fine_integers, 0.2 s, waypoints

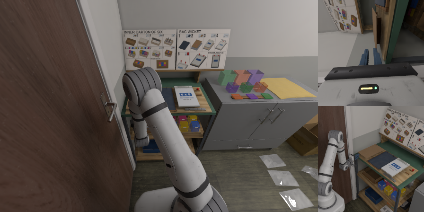R 609 193 61, 99 11 0, 0 -1 -100, 14. Base. Camera 7 137 628, 74 -12 -66, -16 -99 0
60897,19256,6087,-12682,11248,-11253,1362,0,0,0

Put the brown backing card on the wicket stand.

62026,19281,5161,-12681,11247,-11254,1362,-22,0,0
